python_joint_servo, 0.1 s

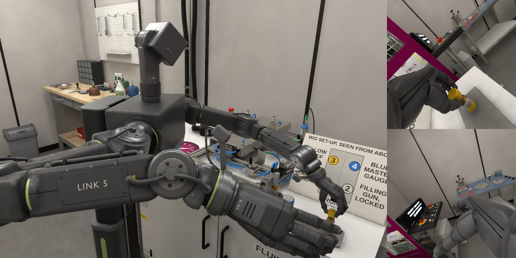R joints 74 113 -61 127 77 -31 103, 455 -412 403, 67 61 -42, 67 -74 0, 81, tips 13 -10 103, 18 89 104, 3 90 105, -11 90 102, -24 88 86. L joints 70 28 -82 77 53 -41 28, 656 56 98, 15 -9 -99, -85 50 -17, 20, tips 13 -21 104, 21 -52 106, 5 -54 105, -8 -34 49, -18 -34 44. Torso joints 773. Base. Camera 370 -769 650, -21 92 -33, 97 23 0
right.servo_j([1.296, 1.975, -1.069, 2.219, 1.336, -0.533, 1.793])
right.gripper.move(0.081)
right.move_thumb(0.013, -0.010, 0.103)
right.move_index(0.018, 0.089, 0.104)
right.move_middle(0.003, 0.090, 0.105)
right.move_ring(-0.011, 0.090, 0.102)
right.move_little(-0.024, 0.088, 0.086)
left.servo_j([1.227, 0.493, -1.430, 1.346, 0.931, -0.714, 0.486])
left.gripper.move(0.020)
left.move_thumb(0.013, -0.021, 0.104)
left.move_index(0.021, -0.052, 0.106)
left.move_middle(0.005, -0.054, 0.105)
left.move_ring(-0.008, -0.034, 0.049)
left.move_little(-0.018, -0.034, 0.044)
torso.move(0.773)
base.move(0.000, 0.000, 0.000)

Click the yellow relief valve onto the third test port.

right.servo_j([1.297, 1.978, -1.070, 2.220, 1.336, -0.532, 1.793])
left.servo_j([1.318, 0.535, -1.417, 1.409, 1.002, -0.799, 0.488])
left.gripper.move(0.005)
left.move_thumb(0.015, -0.039, 0.099)
left.move_index(0.019, -0.042, 0.102)
left.move_middle(0.005, -0.045, 0.102)
left.move_little(-0.018, -0.034, 0.043)
